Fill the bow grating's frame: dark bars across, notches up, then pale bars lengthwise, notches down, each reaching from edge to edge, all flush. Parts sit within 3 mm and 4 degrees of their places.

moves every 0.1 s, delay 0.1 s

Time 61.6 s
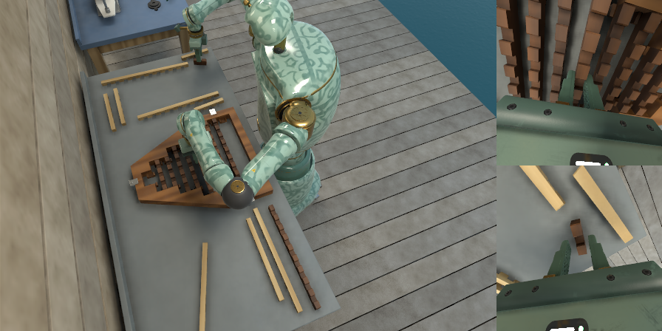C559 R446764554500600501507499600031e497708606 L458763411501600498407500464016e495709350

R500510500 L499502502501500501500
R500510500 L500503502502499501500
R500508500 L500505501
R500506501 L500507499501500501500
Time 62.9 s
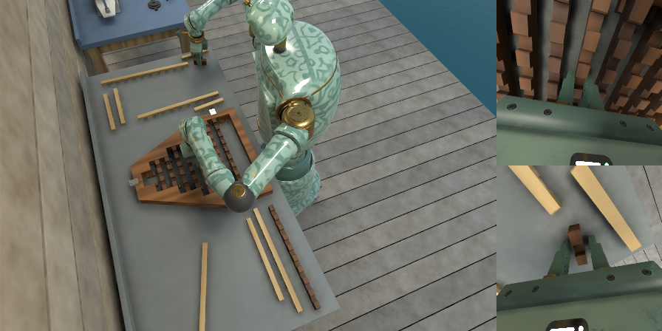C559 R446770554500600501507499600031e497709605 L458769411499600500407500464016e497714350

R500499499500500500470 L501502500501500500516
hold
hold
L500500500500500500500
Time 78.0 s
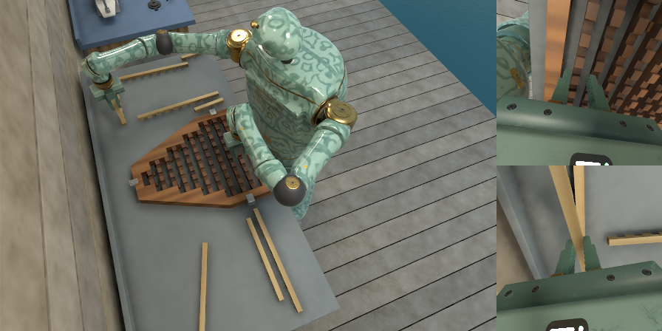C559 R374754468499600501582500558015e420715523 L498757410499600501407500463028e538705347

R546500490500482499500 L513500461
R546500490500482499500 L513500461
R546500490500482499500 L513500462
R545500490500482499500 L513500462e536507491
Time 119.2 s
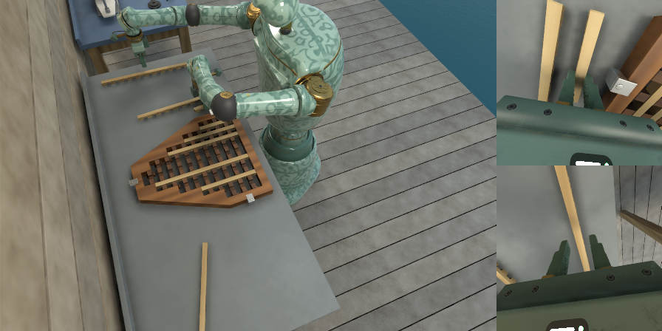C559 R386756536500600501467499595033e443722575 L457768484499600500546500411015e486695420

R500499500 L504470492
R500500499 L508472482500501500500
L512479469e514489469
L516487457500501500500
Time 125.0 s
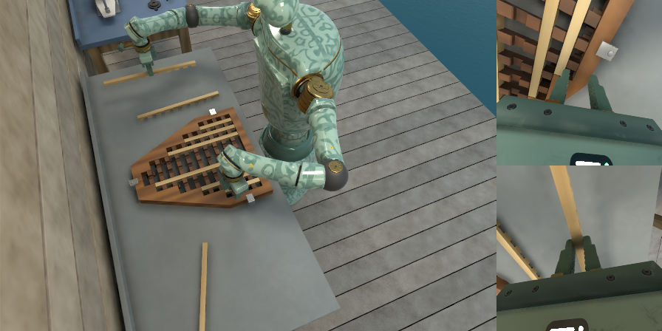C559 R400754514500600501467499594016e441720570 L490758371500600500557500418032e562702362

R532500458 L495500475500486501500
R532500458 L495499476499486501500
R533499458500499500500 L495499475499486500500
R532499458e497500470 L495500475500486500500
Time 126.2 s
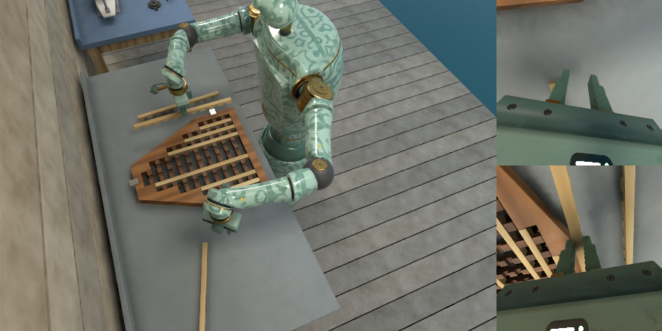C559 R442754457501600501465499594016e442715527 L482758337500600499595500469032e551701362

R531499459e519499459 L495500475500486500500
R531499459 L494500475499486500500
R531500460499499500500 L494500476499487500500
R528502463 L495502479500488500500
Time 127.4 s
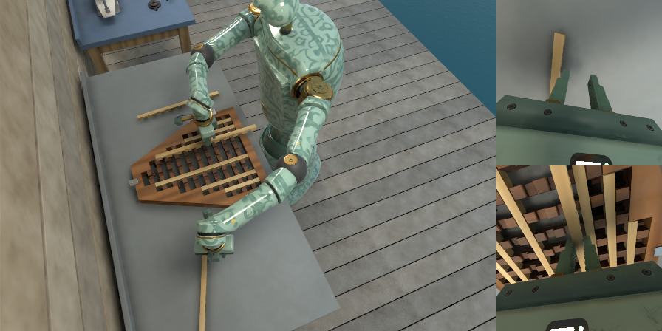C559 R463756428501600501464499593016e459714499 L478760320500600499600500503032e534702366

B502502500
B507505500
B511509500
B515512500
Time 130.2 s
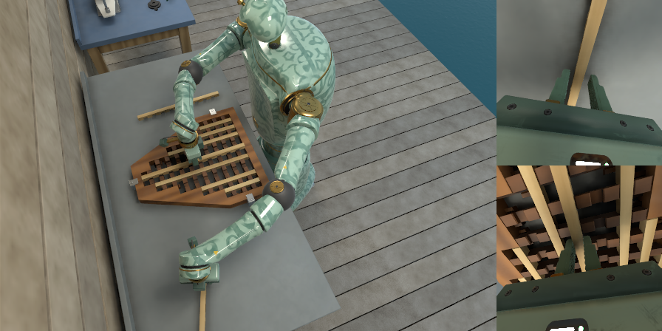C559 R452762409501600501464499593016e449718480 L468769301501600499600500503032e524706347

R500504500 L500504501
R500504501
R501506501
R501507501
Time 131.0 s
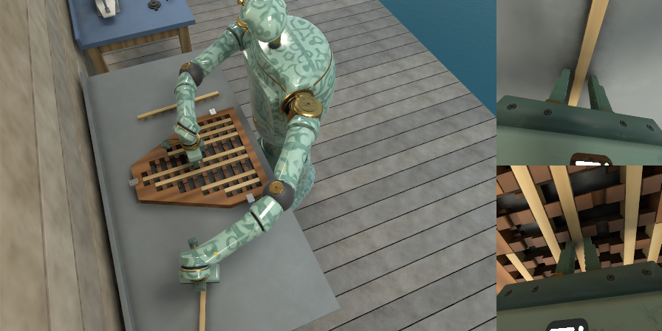C559 R452766409500600500464500593016e449721481 L468770301500600499600500503032e524706347

hold
R501502501500500500517 L500499500500500500468
hold
R500501500
hold
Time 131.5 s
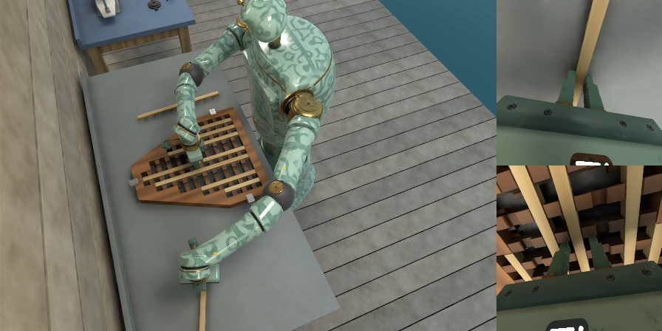C559 R453767409500600500464500593033e449721481 L468770301501600499600499503015e524706347

R501492501 L501492500
R501479501 L501479500
R499474504 L501471506500502500500
R497480511 L502469515500505500500
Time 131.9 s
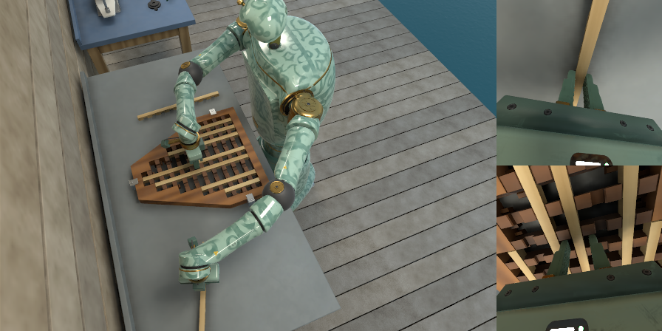C559 R452761409500600500464500593033e448717481 L468764301500600499600500503015e525703347

R493488521 L503474527500509500500
R488495532500499500500 L505482541500515500500
R485499539 L506490550501518500500
R485500541 L506496553501519500500e523496496
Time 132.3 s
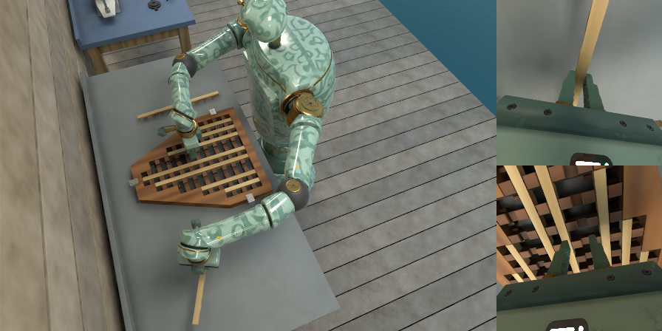C559 R448757420499600499463500593033e439716493 L469754315500600498599500485015e538699344

R485500541 L506499553501519499500
R484500541501499500500 L506500553502519499500
R485500541 L506499553502519499500
R485500541e490503539 L506500553501519500500
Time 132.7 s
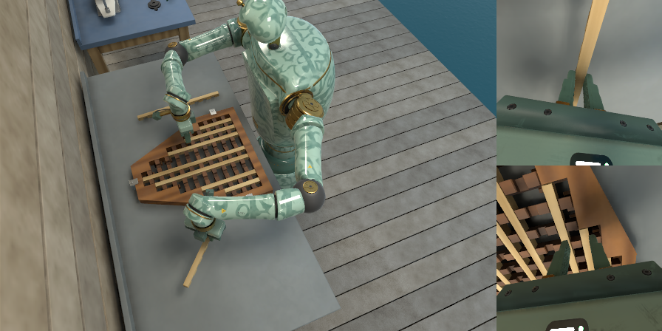C559 R441757438499600499462500593033e431717511 L472754339500600499591500458015e545699343

R485500541501499499500e492504539 L506500553501519500500
R485500541e493503539 L506500553501520499500
R485501541e495502539 L505500553501520499500
R484500540e498501540 L505500553501519499500
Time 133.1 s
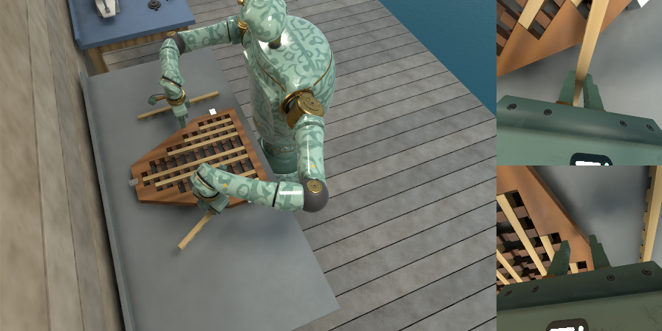C559 R435757456500600500461500592033e428718529 L474754362500600500574500433015e544698344

R485500540e500502539 L506500554501519499500
R485500541501499500500e502502539 L506501554501519500500
R485502538e504503536 L504503550501518500500
R487504533 L504506545501516499500
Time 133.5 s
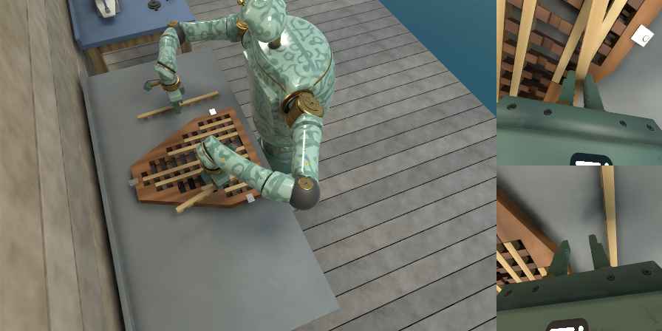C559 R428757474500600500461500592033e429720546 L477754385500600500552500415015e536695345

R491507526 L504510535501512499500
R494508517 L503512523501508500500
R497506509 L501509512501505500500
L501504505
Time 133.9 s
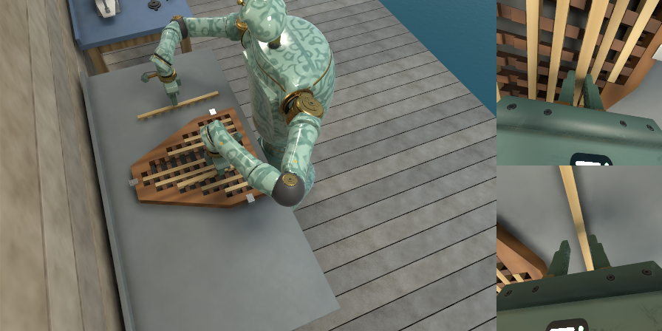C559 R424760484500600500461500592033e431722554 L478759398501600500537500407015e528696347

hold
hold
R500500500
R500501500 L500501500
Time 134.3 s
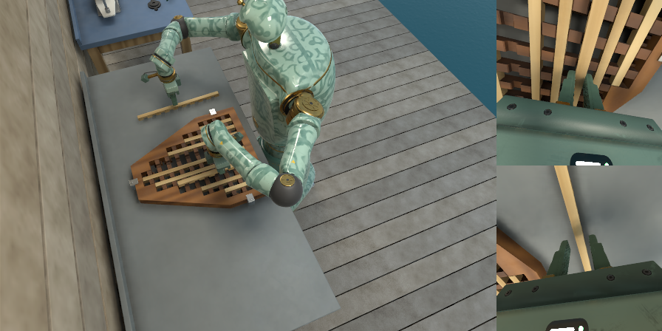C559 R424761484500600501461499592033e431722554 L478759399501600501536500407015e528696347

R500502500 L499504501
R500505499500499500500 L500505501500500499500
R500507499 L500504500
R500509500 L499503500
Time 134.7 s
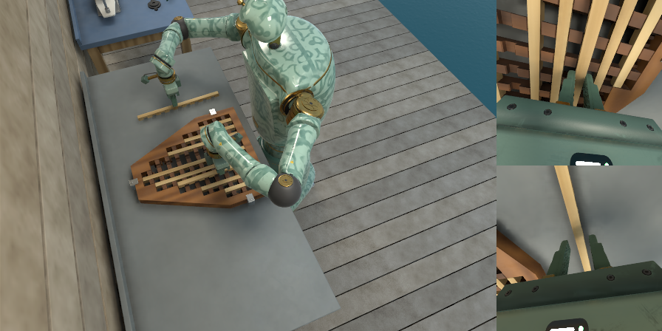C559 R424763484500600501460499592033e432724554 L478761399502600501537500407015e527697347

R500509500 L498502499
R500509500 L498502499
R500509500 L499503500500500502500
R500509500 L500504500499500502500
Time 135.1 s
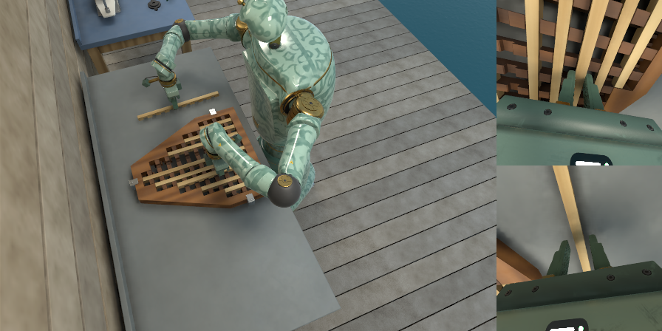C559 R424767484500600501460499592033e432727554 L477762399501600501537501407015e527698347

R500507500 L501504500499500501500
R500504500 L501505500
L501506500500500501500
L501507500
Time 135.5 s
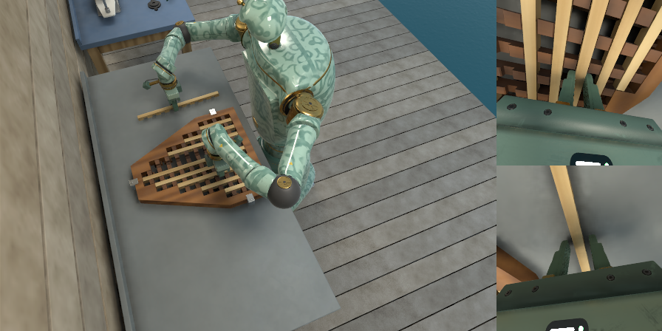C559 R424769484500600501460499592033e433729554 L478765399500600500536500407015e527699346

R500500501 L500508500
L500505500
hold
hold
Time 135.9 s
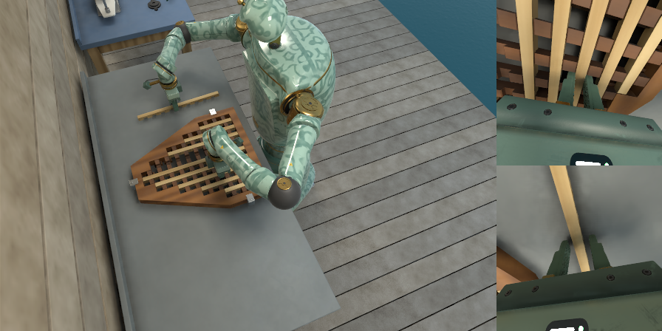C559 R424770484500600501460499592033e433729554 L478766399499600500536500407015e527700346

R500500499500500500468 L500503500500500500515
hold
hold
hold
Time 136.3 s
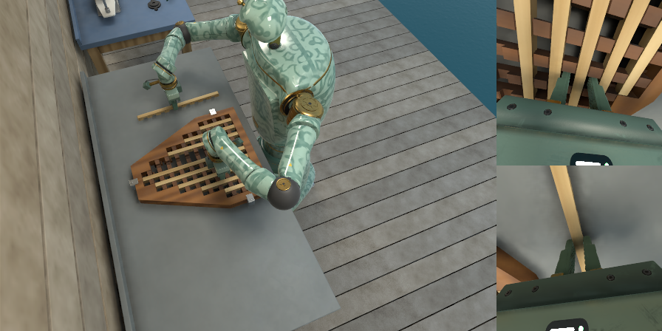C559 R424770484500600501460499592015e433729554 L477767399500600500536500407030e527701346

R501497501 L501497500
R501486501 L501486500
R501474499 L501474500
R503469492 L502470496
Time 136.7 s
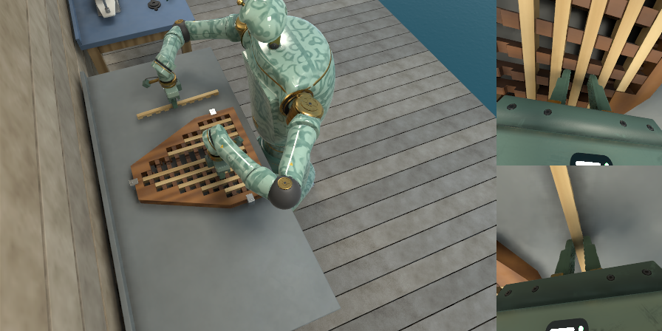C559 R424764484500600501460499592015e432724554 L478761398499600500536501407030e528698346

R507472483 L503471491
R512479470500501500500e492486470 L505474483
R516487459 L507478477
R518493454 L508488475
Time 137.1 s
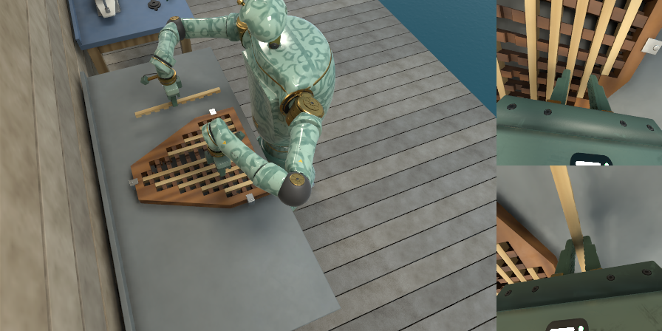C559 R428755471500600501461499592015e428717541 L479750391499600500537501407030e536694345

R519497454499501501500 L508496474
R518500454 L508500474
R518500454 L508500475
R519499454499501500500e509500454 L508500475
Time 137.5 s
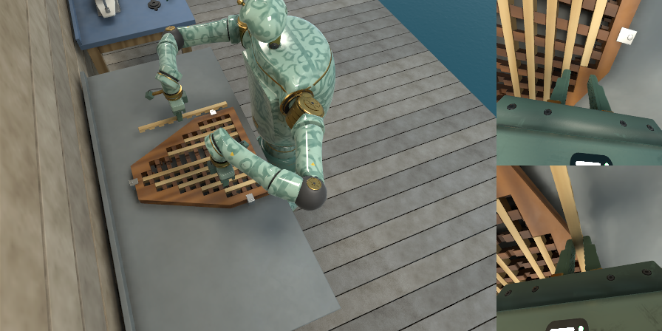C559 R436754450499600501461499592015e429714520 L483749380499600500537500407030e546697344

R518499454e512501454 L508500474
R518500454e515500454 L508500474
R518502454499501501500e518500455 L508500475
R516504458e520503461 L507499478
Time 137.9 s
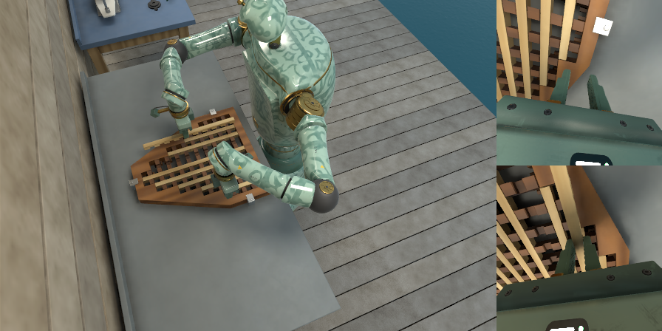C559 R444754430499600501463499593015e435714500 L486749368500600500537500407030e554700343

R514507465 L506499481
R510510476 L504499487
R506512485 L502500492
R502508493
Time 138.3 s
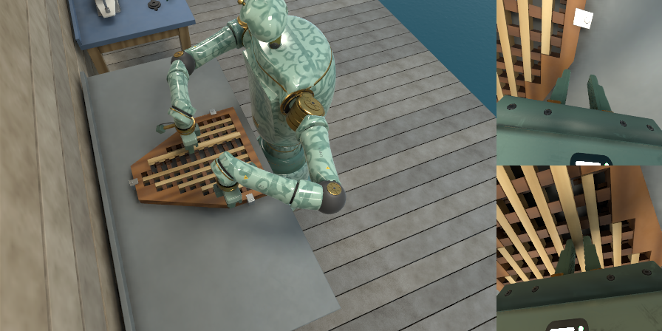C559 R449759418498600500463499593015e442717489 L488749362500600500537500407030e558701344

L501499500
hold
hold
R500502501
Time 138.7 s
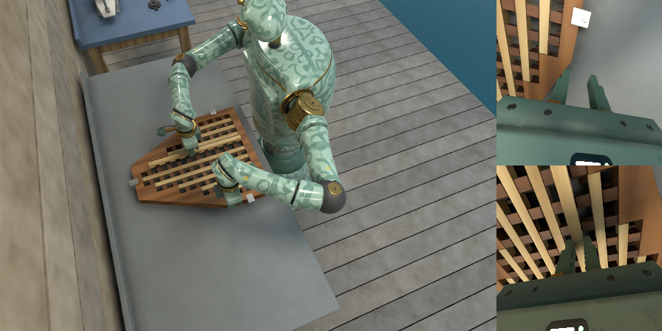C559 R449759418498600500463500593015e442717489 L488749361500600500537500407030e558701344

R500504501
R500504500499500501500
R500504500
R502502501
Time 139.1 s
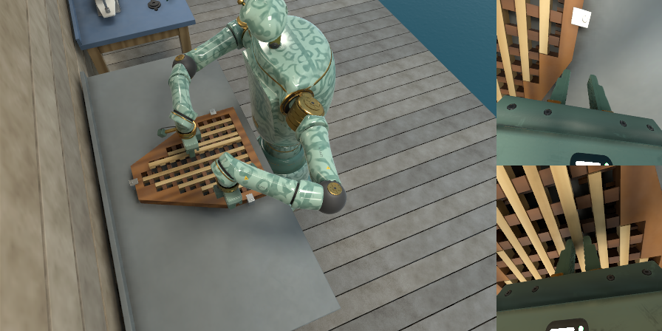C559 R449761418497600499463500593015e442719489 L488749362500600500537500407030e558701344

R503501502
R502502502501500499500
R502504501501500498500
R501504500
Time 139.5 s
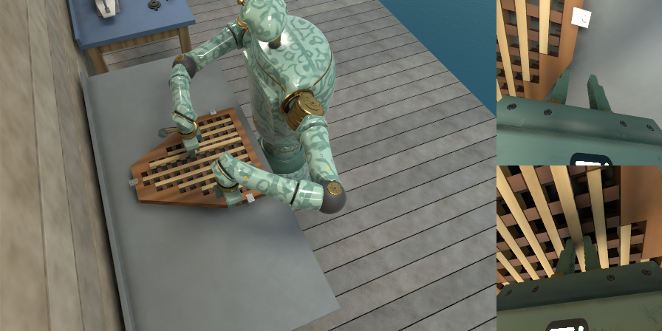C559 R449762418499600500463500593015e442719489 L488749361500600500537500407030e558701344

R501505500500500499500
R501507500
R501507500
R500507500
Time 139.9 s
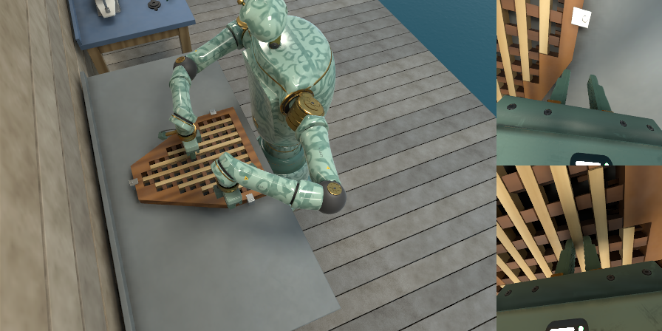C559 R449765418500600500463500593016e443722489 L488749362500600500537500407030e558701344

R500506500
hold
hold
R500503501500500500517
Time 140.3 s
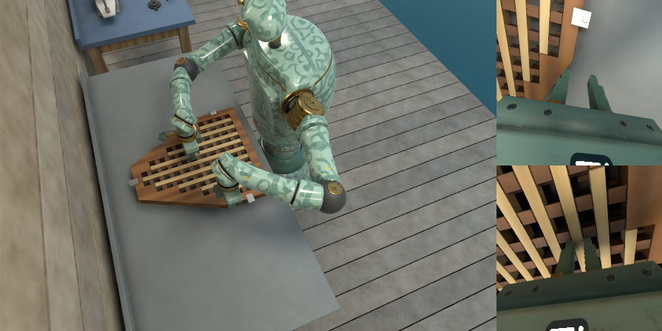C559 R449766418500600500463500593015e443722489 L488749362500600500537500407030e558701344

hold
hold
R501498500
R501496500
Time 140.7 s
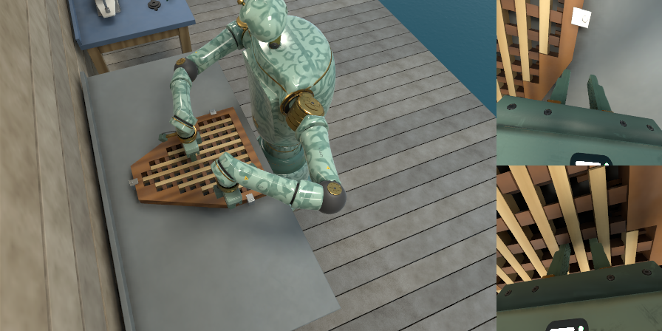C559 R449767418500600500463500593032e443723489 L488749362500600500537500407030e558701344

R500486500
R500474502
R499470509
R496471517
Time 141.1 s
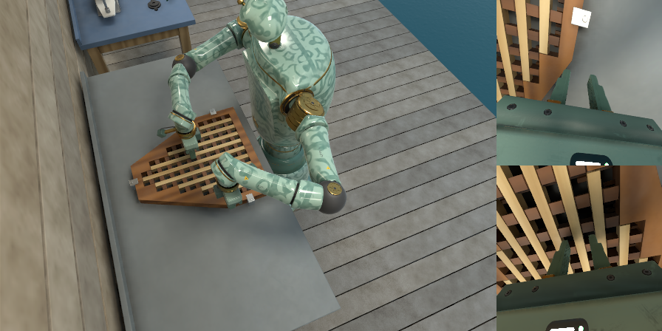C559 R449758419499600500463500593032e441716490 L488749361500600500537500407030e558701344

R492473530
R490473541
R489473546 L500499501
R489475547
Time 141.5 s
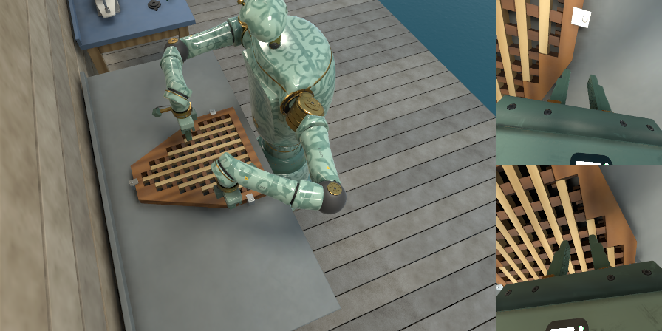C559 R444746435499600499463501593032e433707505 L488749362500600500537500407030e558701344

R489484546e487491541
R489494546
R488499546
R489500546
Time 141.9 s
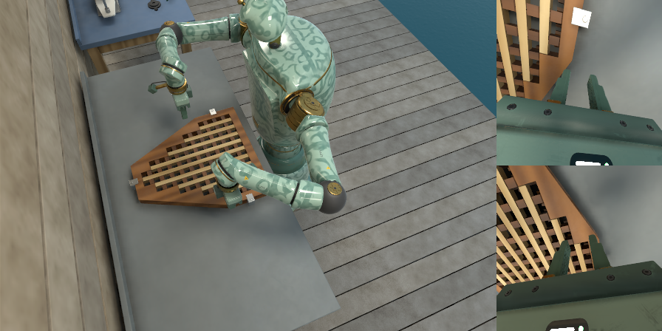C559 R439741455499600499463501593032e428705525 L488749362500600500537500407030e558701344

R489500546
R489501546
R489501546
R489500545e506505543
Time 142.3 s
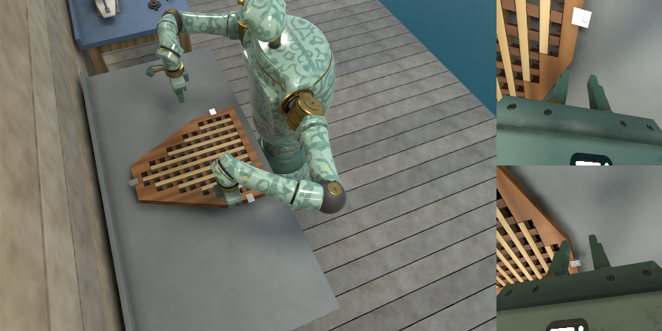C559 R435742475499600499463501593032e428706545 L488749362500600500537500407030e558701344

R490500541
R491501535
R494500525
R497500515
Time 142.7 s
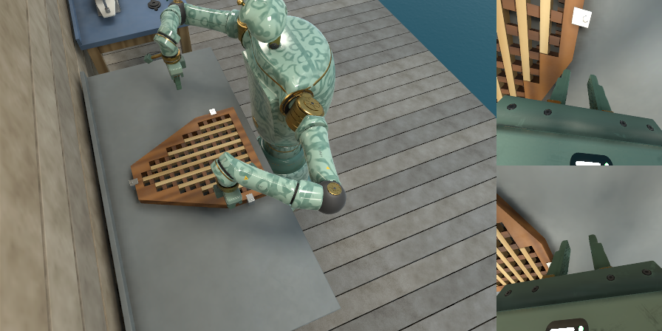C559 R431742490500600499463501593032e432707560 L488749362500600500537500407030e558701344

R498500507
hold
hold
hold
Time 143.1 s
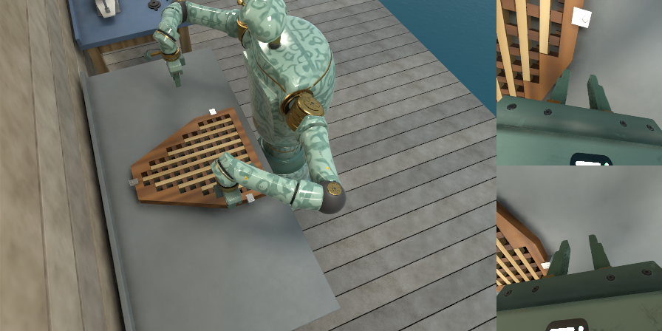C559 R430742492500600500463500593032e432708562 L488749362500600500537500407030e558701344

hold
hold
hold
hold
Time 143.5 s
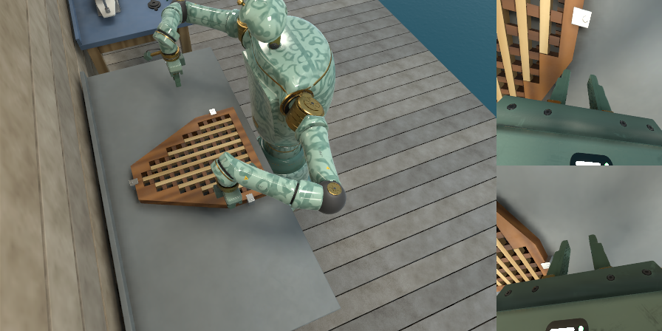C559 R430742492500600500463500593032e432707562 L488749362500600500537500407030e558701344

hold
hold
hold
hold
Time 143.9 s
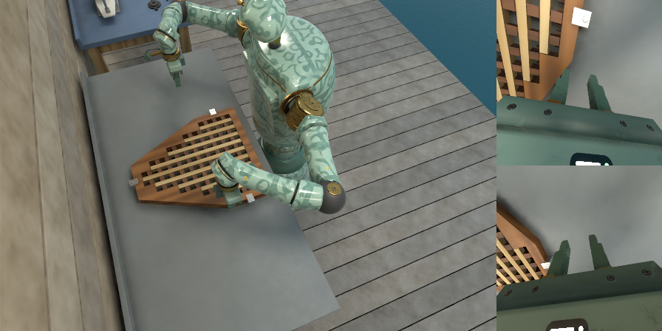C559 R430742492500600500463500593032e432707562 L488749362500600500537500407030e558701344

done
